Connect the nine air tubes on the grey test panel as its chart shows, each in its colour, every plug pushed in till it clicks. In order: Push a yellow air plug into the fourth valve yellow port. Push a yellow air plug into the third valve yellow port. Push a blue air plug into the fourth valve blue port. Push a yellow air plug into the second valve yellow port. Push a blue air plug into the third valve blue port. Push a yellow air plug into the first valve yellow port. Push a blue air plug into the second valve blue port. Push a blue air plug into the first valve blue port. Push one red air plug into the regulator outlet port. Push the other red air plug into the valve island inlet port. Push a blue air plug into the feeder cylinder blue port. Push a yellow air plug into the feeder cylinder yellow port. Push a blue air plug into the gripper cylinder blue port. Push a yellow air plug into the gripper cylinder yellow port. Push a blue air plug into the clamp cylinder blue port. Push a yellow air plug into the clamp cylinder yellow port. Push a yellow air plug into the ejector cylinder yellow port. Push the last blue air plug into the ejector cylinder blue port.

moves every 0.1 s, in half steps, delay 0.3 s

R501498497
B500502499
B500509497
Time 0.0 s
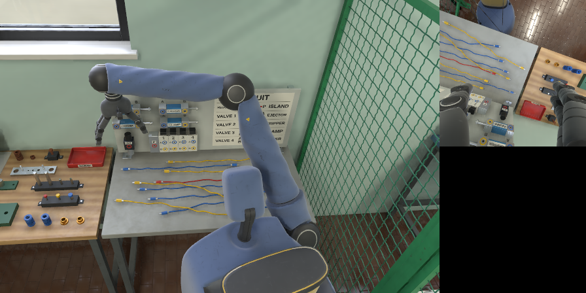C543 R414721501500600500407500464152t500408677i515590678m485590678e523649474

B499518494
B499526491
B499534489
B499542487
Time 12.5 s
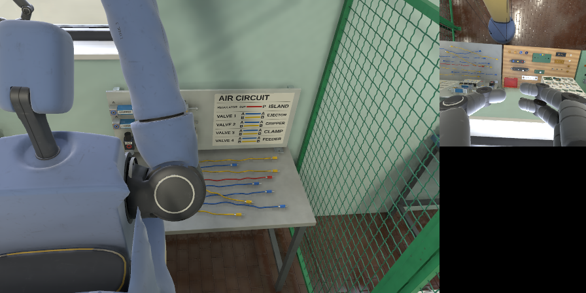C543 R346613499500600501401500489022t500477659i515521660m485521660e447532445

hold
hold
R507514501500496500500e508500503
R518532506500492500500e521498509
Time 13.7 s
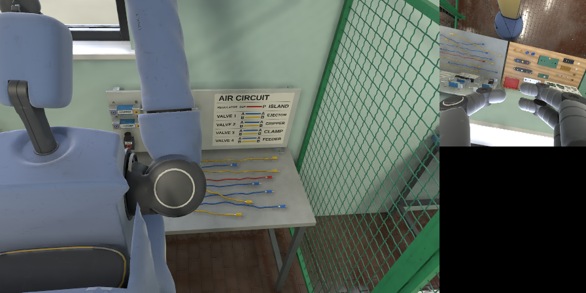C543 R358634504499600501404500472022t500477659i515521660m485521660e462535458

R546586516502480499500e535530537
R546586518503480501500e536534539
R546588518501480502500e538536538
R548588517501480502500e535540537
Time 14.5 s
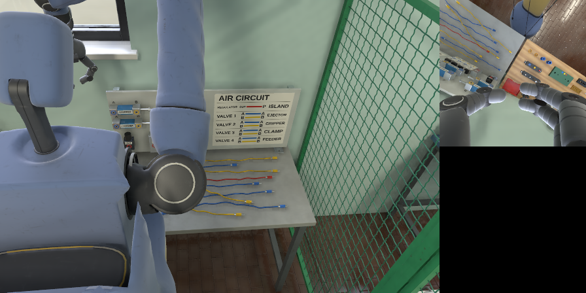C543 R380675514497600503417500444022t500477659i515521660m485521660e481549476

R548586517503480501500e529546533
R548588517503480501500e529548533
R546586518501480502500
R546586518501480502500e553582549
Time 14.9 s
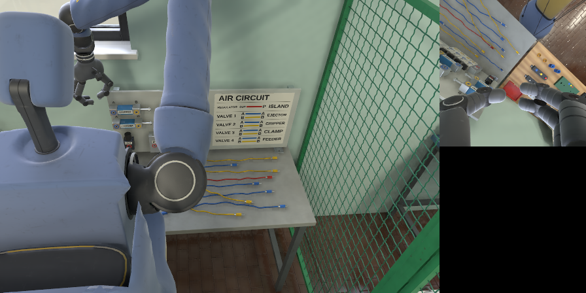C543 R390695518496600504427500431022t500477659i515521660m485521660e487558483

R546586516503480503500e563598552
R548588517503480503500e560598544
R546586516503480501500e555594538
R546586516503480501500e542580528
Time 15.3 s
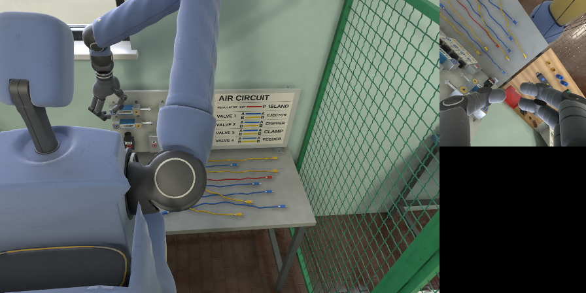C543 R401715523494600504439499421022t500477659i515521660m485521660e496571492

R546586516503480501500e545582525
R546586516501480502500e551592524
R547588519501480502500e556600520
R547588519503480501500e554598514
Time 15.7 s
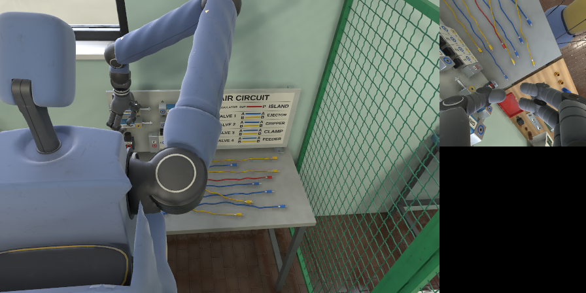C543 R412736528492600504453500412022t500477659i515521660m485521660e507591500

R546586518503480503500e547588509
R546586518503480503500e552594504
R548586517501480502500e542590502
R548588517501480502500e532576500
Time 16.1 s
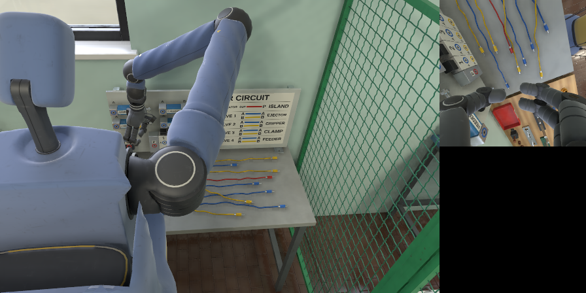C543 R423756533491600503467499405022t500477659i515521660m485521660e519611505

R544586518503480503500e537586495
R546588518503480503500e534584494
R549588519501482502500e526572496
R546584518501482502500e528584490
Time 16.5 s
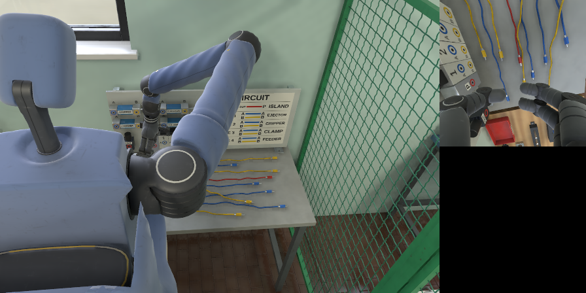C543 R434776538489599501483499401022t500477659i515521660m485521660e527629505

R543582515503482503500e528580488
R540572514503484503500
R529550512503486501500
R518534506500492500500
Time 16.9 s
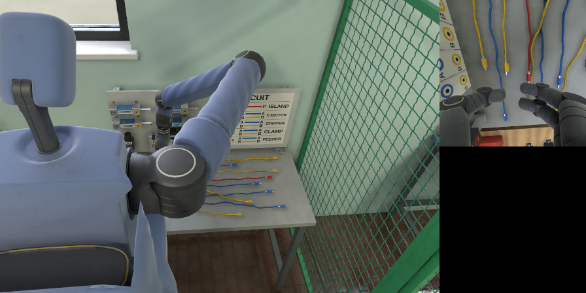C543 R445796543487599499498499400022t500477659i515521660m485521660e534647504

R507514501500496500500
R502502499
hold
hold
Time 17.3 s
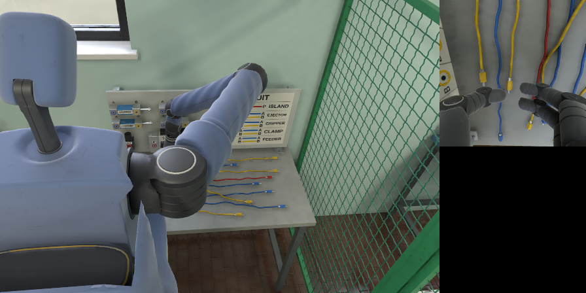C543 R452809546486599498509499400022t500477659i515521660m485521660e536655503

hold
hold
R495496498
hold
R497496499
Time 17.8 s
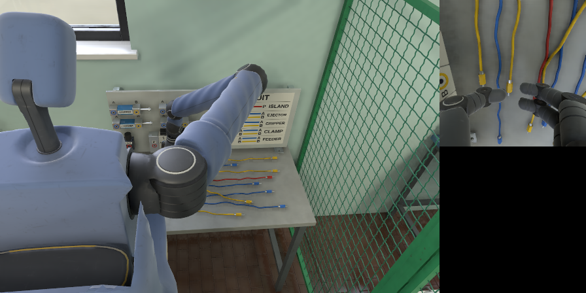C543 R452810546486599498509499400022t500477659i515521660m485521660e536655503

hold
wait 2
R497510499502500499500
R496524502
R495532504
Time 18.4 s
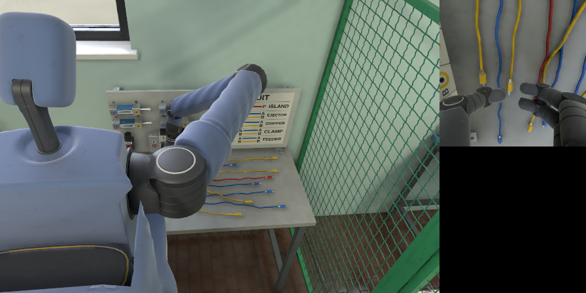C543 R452810546486599498509500400022t500477659i515521660m485521660e536655503

R493534505
R494534502
R497526499503498501500e497534497
R498524496e505540491
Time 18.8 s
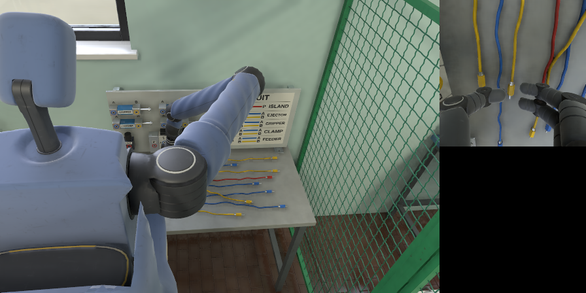C543 R452815547486599499509500400022t500477659i515521660m485521660e534659503

R501520497e505538491
R499510498e500524496
hold
hold
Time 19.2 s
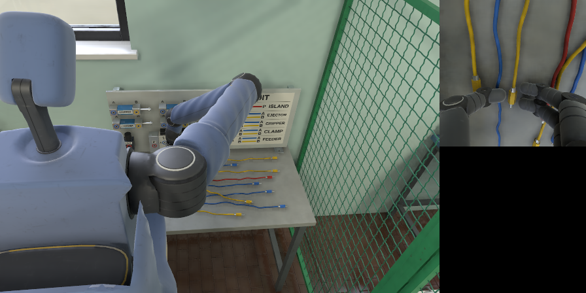C543 R451822547486599499510501401022t500477659i515521660m485521660e533666503

R501504497t500505500i500496501m500495500
R503500497
R505500496t500500501i500496501m500494500
Rt500498500i500496500m500494499
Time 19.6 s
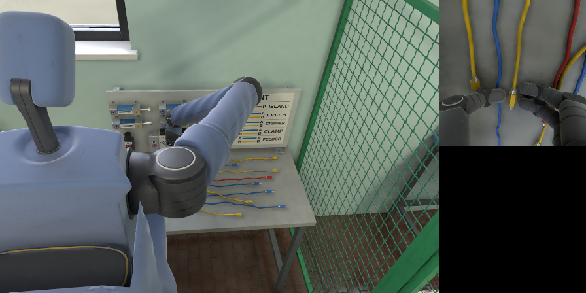C543 R451822548486599500510501401022t500477658i515521659m485521660e533667502

Ri500496500m500494499
Ri500496501m500495500
Ri500496501m500495500
Ri500496501m500495500
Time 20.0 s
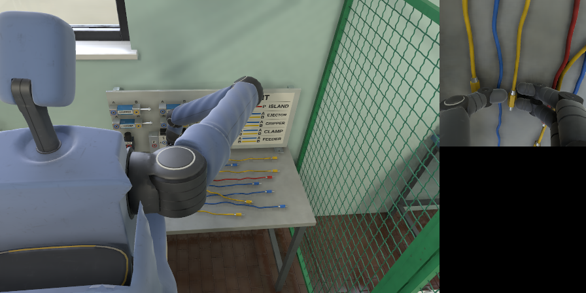C543 R452822547486599500510501401014t500478658i515516659m485514660e534667502

Ri500496501m500495500
Ri500496500m500495500
Ri500496501m500501500
Ri500495501m500501500
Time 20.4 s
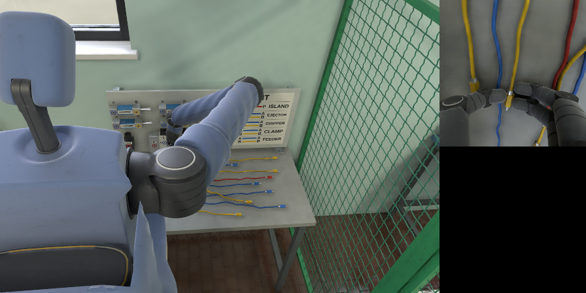C543 R452822547486599500510501401009t500478658i515511660m485508660e534667502

hold
Rt500503501i500500499m500499500
Rt500506499i500499498m500496498
Rt500506499i500498499
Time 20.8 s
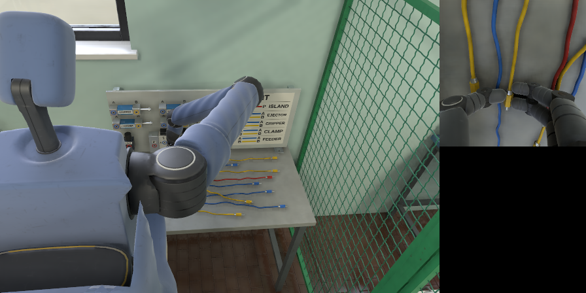C543 R452822547486599500510501401007t500477658i515506660m485508660e534667502

R499498498
R498482496
R498462496t500505498
R497438499500502500500
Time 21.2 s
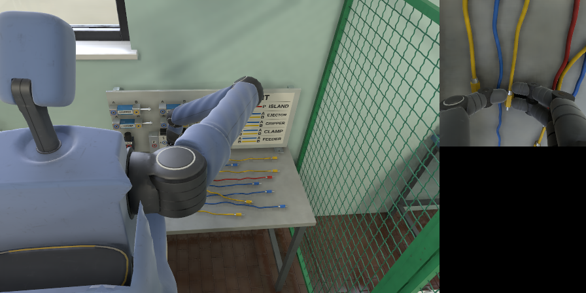C543 R452822548486599500510501401006t500479658i515507660m485508660e534667502

R499426498499504498500t500506498i500495498m500494498
R507424495497510499500
R511430495498518501500t500507497i500494497m500493497e527464493
R517452499500526500500
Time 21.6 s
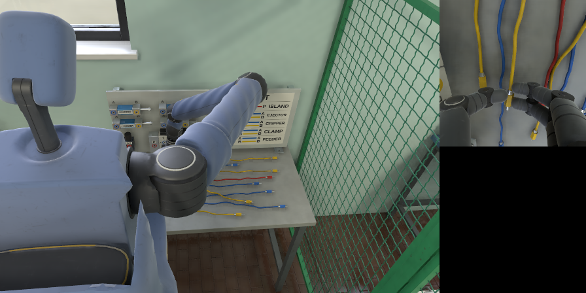C543 R452813547486599500509501400005t500480659i515507661m485508661e537663501

R523476499499532498500t500509496i500493496m500492496
R524492496497536499500
R526498496500536500500
R524498496500536500500t500510496i500492496m500490495
